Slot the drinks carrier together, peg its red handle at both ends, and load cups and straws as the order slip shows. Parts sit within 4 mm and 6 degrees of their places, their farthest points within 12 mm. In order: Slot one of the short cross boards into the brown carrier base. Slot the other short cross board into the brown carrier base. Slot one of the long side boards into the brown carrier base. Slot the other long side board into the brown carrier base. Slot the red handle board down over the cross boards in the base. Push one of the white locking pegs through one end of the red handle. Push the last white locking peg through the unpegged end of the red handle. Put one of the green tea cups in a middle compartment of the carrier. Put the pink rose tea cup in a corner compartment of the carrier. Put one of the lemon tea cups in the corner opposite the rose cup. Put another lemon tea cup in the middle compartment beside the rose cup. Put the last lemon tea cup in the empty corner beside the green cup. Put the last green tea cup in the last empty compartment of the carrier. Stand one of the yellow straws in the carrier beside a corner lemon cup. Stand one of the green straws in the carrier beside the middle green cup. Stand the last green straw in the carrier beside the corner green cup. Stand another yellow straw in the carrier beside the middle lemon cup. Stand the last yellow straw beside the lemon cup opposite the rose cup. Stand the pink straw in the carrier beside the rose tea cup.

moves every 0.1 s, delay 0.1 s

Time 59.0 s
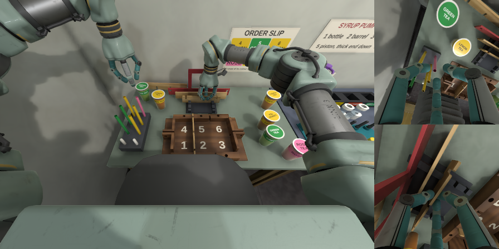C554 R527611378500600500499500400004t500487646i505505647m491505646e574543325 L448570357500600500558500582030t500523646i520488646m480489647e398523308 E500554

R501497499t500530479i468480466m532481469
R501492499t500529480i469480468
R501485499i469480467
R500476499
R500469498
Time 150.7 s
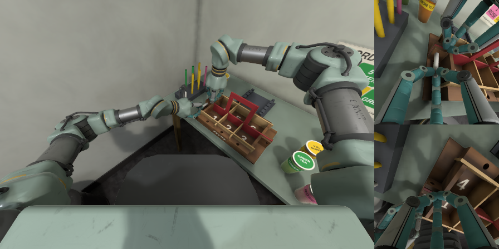C554 R534607369500600501569500428000t500495647i507504647m496505647e587539322 L519614361578547542559423477006t500508645i509492644m489493647e409587309 E500554

Rt500506497i491495495m509492495 L515499512i487511492m518511489
L515498512
Rt500508496i489494494m509492494 L515498512
Ri487494494m511491494 L515498512
Rt500510495i486493493m512491493 L514499511t500490495i487513491m519512488
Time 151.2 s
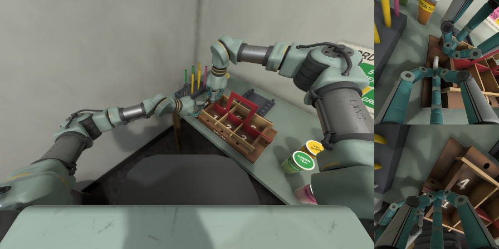C554 R534607370500600501569501428000t500494647i509504647m496504647e587539322 L522614364578547542559423477006t500506644i508490644m488493647e413586311 E500554

Ri485493492m513490492 L513500510
hold
hold
hold
Lt500490495i487514491m520511487
hold
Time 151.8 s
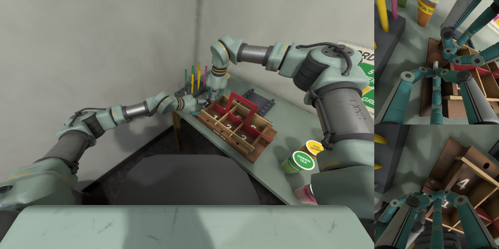C554 R534607370501600501569501428000t500494647i509503647m497504647e587539322 L524614366578547542559423477006t500506644i507490644m488493647e415586313 E500554

R500510496t500514493i481491489m516489489 L507500504
R500512496t500517490i478489485m520486485 L506500503
R500515496i477488484m521486484 L504500501
Rt500518489i476488483m522485483 L502500500
Rt500518488i475487482m522485482 L501501499t500492496i489510493m516509491
Rt500519488i474487482m523484481 L501501499t500497499i496504498m505503498
Rt500520488i473486481 Lt500501500i500499500m499500500
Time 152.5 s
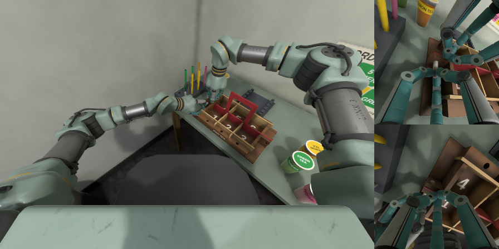C554 R534607370500600501569501428000t500495647i508503647m497504647e586539322 L523614366578547542559423477006t500507644i508490645m488493647e414586312 E500554

Rt500520487i473486480m524483479 Lt500502500i501499500m498499500
Rt500521486i472486479m525483478 L502501499t500503499i502498499m497498499
Rt500522486i471485478m526482477 Lt500504500i503498500m497498500
Rt500523485i470485477m527482476 L501500499m496498500
Ri470484476m527481475 Lt500502500i502499500
Rt500524484i469484475m528481474 Li499501500m495499501
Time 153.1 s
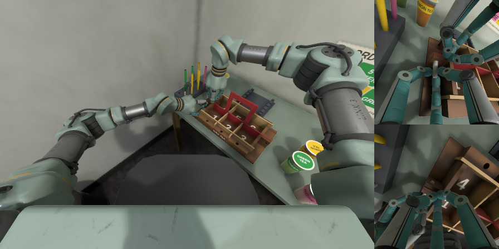C554 R534607369500600501569501428000t500495646i508503647m498504646e586539322 L523614366578547542559423476015t500512644i512487645m486490646e414586312 E500554

Rt500525483i468483474m529480473 Lm495500501
Ri467483473m530480472 Lm495500501
Rt500526482i466482472m531479471 Lm494500501
Rt500526481i466482470m531479469
Rt500527480i465482469m532478468 L498500497
Rt500528480i464481468m532478467 L495500494m495501501
Rt500528479i464481467m533478466 L491501491
Rt500529479i463481466m534477465 L489501489m495502501
Rt500529478i463480465m534477464 L489501489
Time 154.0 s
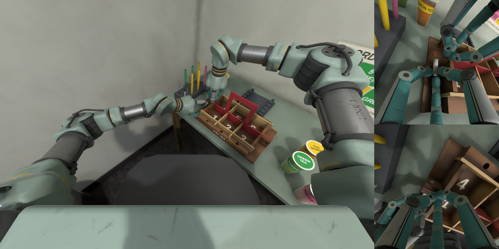C554 R534607369500600501569501428000t500495646i508503646m498505646e586539322 L522614364578547542559423476016t500512644i510488645m483489647e412586311 E500554

Rt500530477i462480464m534477463 L490500490m495502501
L494500493m495502501
hold
hold
Lt500502503i502505502m502502500
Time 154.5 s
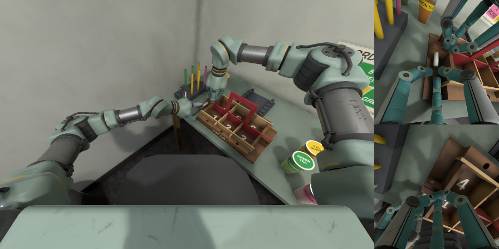C554 R534607369500600501569501428000t500495646i508503646m498505646e586539322 L518614361578547542559423476016t500512644i510488645m482491647e408587309 E500554

Lt500501503m505502500
L501500500t500500502i500505501
Lt500496500i497503500m506502499
Lt500495500i496503500m506503499
Li496502500
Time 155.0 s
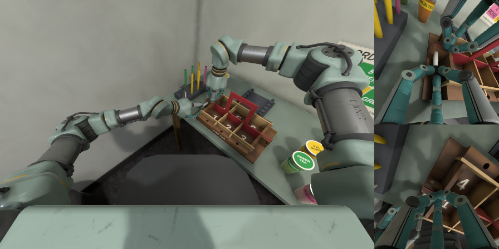C554 R534607369500600501569501428000t500495646i508503646m498505646e586539322 L519615361578547542559423476008t500510646i510494646m488493646e409587309 E500554

Lt500496500i496502500m504502500
Lt500495500i496502500m504502500
Li496503500m504502500
Li496503500m504503500
Lt500497499i497502499m502502499
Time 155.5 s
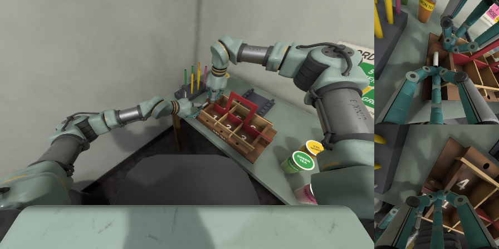C554 R534607369500600501569501428000t500495646i508503646m498505646e586539322 L519615361578547542559423476000t500507648i507495648m492495647e409587309 E500554

Lt500494497i494504496m506504497
Li493504496
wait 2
L501499501
L502499502
L504499504
L505499505i494504497
L506499505
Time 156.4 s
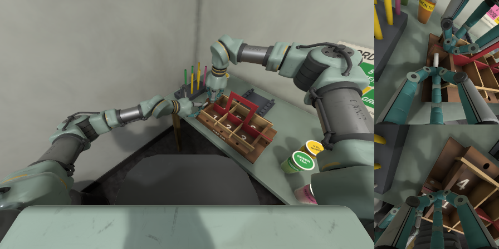C554 R534607369500600501569501428000t500495646i508503646m498505646e586539322 L519615362578547542559423477000t500506647i505495647m493496647e410587310 E500554

L507499506
L509500507t500495497i496504497
L510500508t500492496i493507495m510506494
L511500508t500491495m511506493
L510500508i493509495m513506492
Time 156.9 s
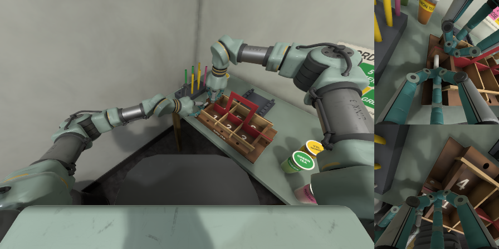C554 R535607370501600502569501428000t500496646i508503646m498505646e587540323 L521614364578547542559423477000t500505647i501494645m491497648e411587311 E500554

L509500508t500490495i493510495m514506492
R498514496 Lt500490495i493511495m516507491
Lt500489495i492512494m517507490
L508501507t500489494i491513493m518508489
hold
Lt500487493i490514492m520509488
L508501508t500488494i491514493m519509488
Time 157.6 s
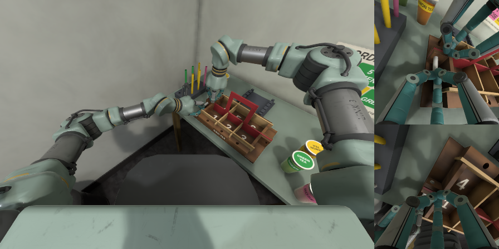C554 R535607370501600502569501428000t500496646i508503646m498505646e586540323 L522614365578547542559423477000t500503645i499492643m490497648e412586312 E500554

L510502509t500493497i496511497m514505493
L512502511t500495498i499510499m511504495
L514502513
L515502514
L516503515
L517503514
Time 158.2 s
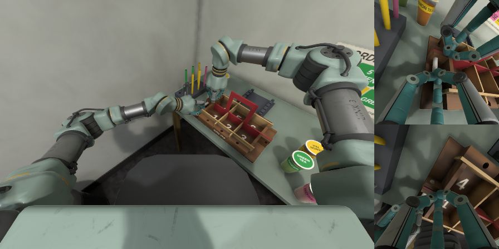C554 R535607371501600502569501428000t500496646i509502646m499505646e587540323 L523614366578547541559423477000t500502645i496491643m489497648e414586313 E500554

Rt500529478 L516504514
hold
hold
hold
L513504510
L515504512
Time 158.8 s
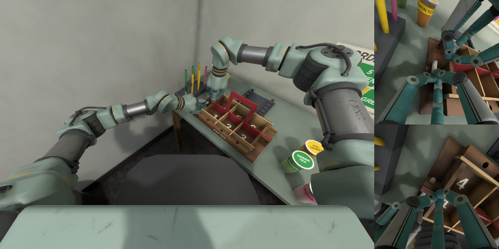C554 R535607371501600502569501427000t500496646i509501646m501506646e587540323 L524614368578548541560423477000t500501644i494490642m488498648e416585314 E500554

L517504513
L518504514
L518504513
hold
Rm531475465
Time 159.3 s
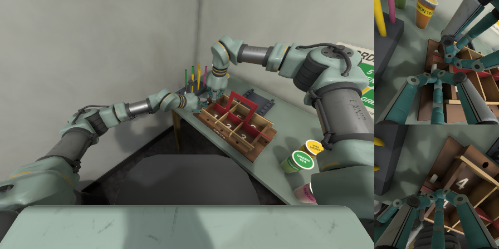C554 R535607371501600502569501427000t500497646i510500646m502507645e587540323 L526613369578548541560423476001t500500644i493489642m488498648e418585315 E500554

hold
hold
L508504506
L505504503
Rt500520483i460488466m519473472 L503505501
Rt500515487i465496473m512475478 L501504499
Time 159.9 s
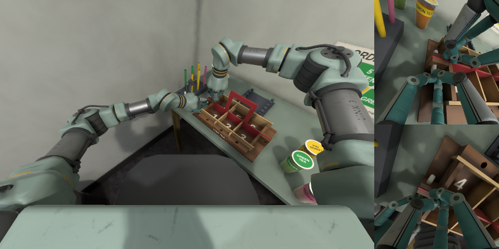C554 R536609371502600502568500427015t500509638i505485639m520507635e586540323 L526613369578548541560423476000t500500644i494489642m489498648e417584315 E500554

Rt500511490i469499477m507476482 L497501497
Rt500509492i469500477m507476483 L493497496t500498500i502509500m512503494
L488491494t500502500i506506501m507500495
R490505495 L485484493t500511501i513501502m499496497
R493500495 L484473493499499500500t500517501i519498503m494493498
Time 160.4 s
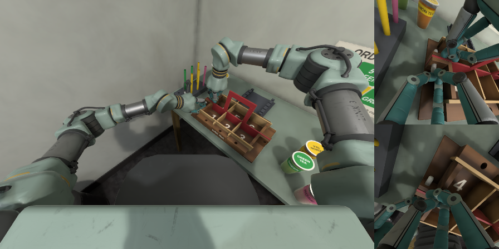C554 R534609369500600501569501427020t500513637i503483638m523506633e586540321 L522612366578547542559423477001t500504645i498491644m488499647e412584312 E500554

R495493496t500508492i471500478m507479484 L483465493498499502500t500516501i518497503m493492499e485472505
R496483496t500500497i478504486m499483492 L472462490495498506500t500509501i512498502m494494501
R498472498t500484505i496514500m481495506 L458464485492496511500
R497465497500503501500t500471509i513523507m464504513 L445469481489495514500
R494464497500507502500t500472511i515526508m465505514 L440473479488494515500m500499500
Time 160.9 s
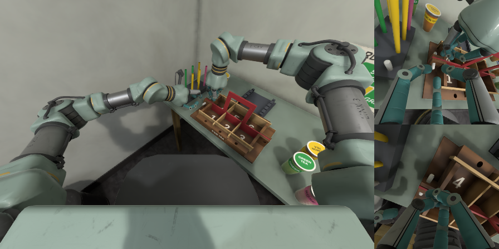C554 R533604368500600500569500428018t500510636i504482638m521506632e586538321 L511599363572555541566427483023t500520647i516490647m482491647e405573312 E500554

R489475495499513503500t500475509m467506513 L438476479487494516500
R485486495498518503500t500488503m482505506 L438477480487494516500
R482496494498522504500t500496500i501505501m491501502 L437477480486494516500
R481500494498523504500t500499499 L437478480486494516500
R481501493498523505500t500499500i500502500 L438478479486494516500
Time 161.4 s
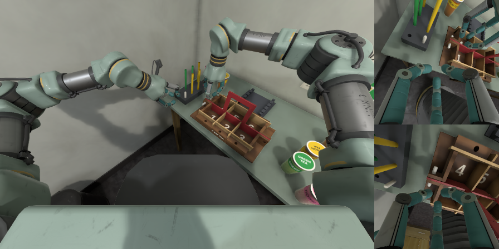C554 R527596366495600499549501413022t500481646i517509647m484510646e585534321 L482589354552578534582444504024t500520647i517490647m483490647e388550305 E500554

R481501493498523505500i500501500 L438478480487495516500
R481501493499524505500 L438477480487495516500
R481501494499524505500 L438477481487494517500
R481501494498524505500 L439477481487494517500
R482501496498523505500 L439478481487494517500
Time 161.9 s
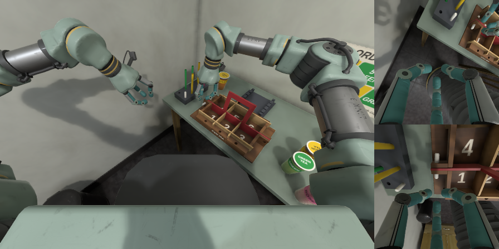C554 R519597364487599499516501401023t500481647i517510647m483510647e583539322 L455581345530593521592466520024t500520647i517490647m483490647e379536295 E500554

R483501498498523505500 L438478481487494516500
R483501500499523505500 L439478481487494516500
R484500502499524505500 L442479482487494515500
R485501504498524505500 L448481483489495514500
R487501507498524505500 L460485487491496511500
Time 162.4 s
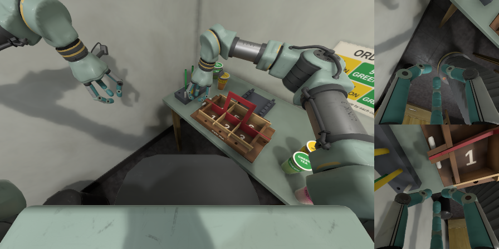C554 R511597364481598502482499402023t500481647i517510647m483510647e581543323 L429573337508600505594491531024t500520647i517490647m483490647e375526286 E500554

R489501509498523505500 L472489491494497508500
R490501511499523505500 L486494495
R490501514499523505500
R490501516499524505500
R491501516498524505500 L501498499500500501500
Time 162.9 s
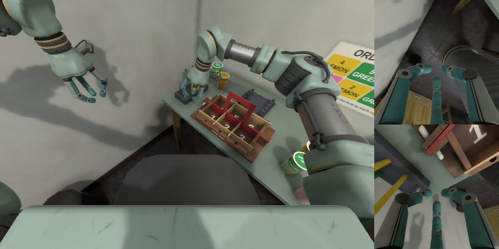C554 R506598370475597507451494413023t500481647i517510647m483510647e578547324 L422570335501600500594499534024t500520647i517490647m483490647e374523284 E500554

R492500517499524505500
R491500517499523505500
R491501517499523505500 L501499499
R491501517498523505500
R492501516499522505500
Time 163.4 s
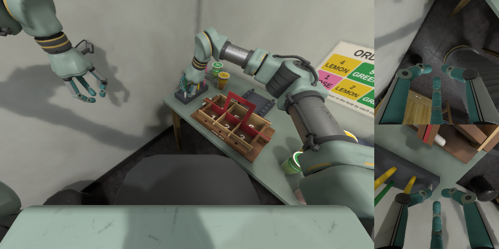C554 R503599377472595513427488433023t500481647i517510647m483510647e574550325 L422570335500600500594500534024t500520647i517490647m483490647e374523284 E500554

R493500514499520504500
R495500510499516503500
R496499507499511502500
R499499503500506501500
hold
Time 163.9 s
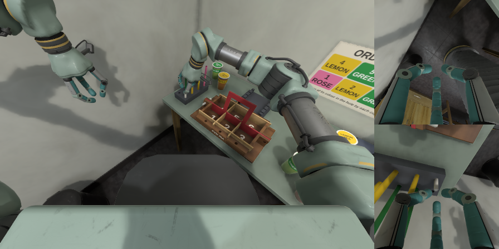C554 R500600382472594518414483453023t500481647i517510647m483510647e570552326 L422570335500600500594500534024t500520647i517490647m483490647e374523284 E500554

hold
hold
R501499499
hold
hold
L501498498
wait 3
R501502498 L507499502500499500500t500495500i496502500m504502500
R501505498 L514499507500497500500i496503500e511494513
R502512498500500501500 L527500515500494500500t500495500i496503500m504502500e520494525
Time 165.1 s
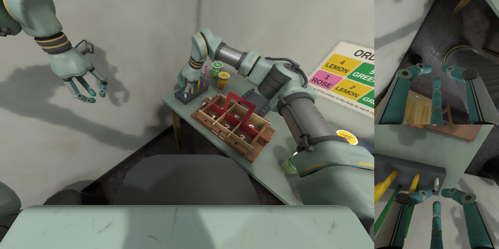C554 R500600383472594519413483454023t500481647i517510647m483510647e570552326 L422570335500600500594500535020t500518647i516491647m484491647e375522285 E500554

R502515499t500504500i497498500m503498500 L539501523500491500500t500495500i495503500m504503500
R502515499t500505500i496498500m504497500 L550502530500489500500t500495500i495503500m504503500
R502512499t500505500i496498500m504497500 L557503534500487500500t500495500i495503500m504503500
R501506499t500505500i496498500m504497500 L560503535500486500500t500495500i495503500m505502500
Ri496497500m504498500 L560503536501486500500t500495500i495503500m505502500
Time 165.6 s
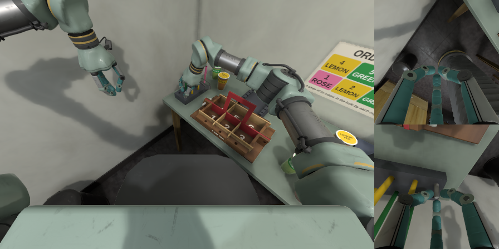C554 R500606383471594519413482454016t500485647i514508647m486508647e570556325 L437571345500600499589500546007t500511647i510494647m489494647e386521298 E500554

Rt500504498i496497498m505498498 L560502536501486500500t500495500i495503500m505502500
Rt500501500i498498500m502499500 L559502535501486500500m505503499
Rt500503499i496498498m504498498 L557502533501486500500t500495497i494504496m505503497
Rt500506497i492496496m507496496 L552502530501488500500t500494497i493505496m506504497
Rt500509495i489494493m511494493 L540501523501491500500
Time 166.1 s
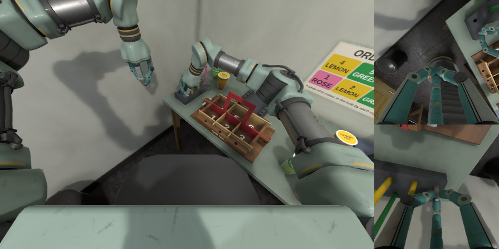C554 R500607382471594519413482454009t500488647i511506647m489506647e570557325 L464573361500600499576500565000t500507647i506496648m493496647e414521316 E500554

R501497498t500508496i490494494m509495495 L528501516501494500500i493504496m506504497
R500492498m509495495 L514500508
R500485498m509494495
R499475499
R500468499
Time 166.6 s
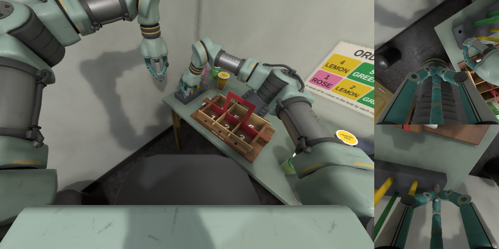C554 R500605382471594519413482454007t500489646i510506646m490505646e570555325 L473574367500600500571500570000t500507647i506496648m493496647e422521319 E500554

R500460498502498499500
R500458497504496498500t500505498i494496497m506497497
R499465494508492497500
R499476492511489495500e505490499 Lt500495497
R498487490514485494500
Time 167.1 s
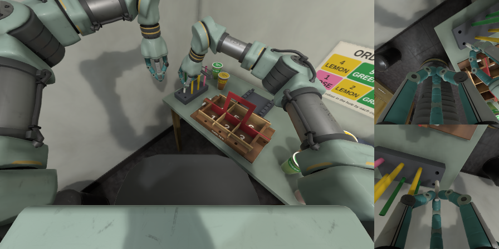C554 R499589382472593522415487448007t500489646i511506646m490505646e572545325 L473574367500600500572500570000t500507647i506496648m493496647e422521319 E500554

R498491490515483493500 Li494503496
R498492490516483493500
R498492490516483493500
R498492489516483493500 Lt500496498m506503497
R498493490516482493500
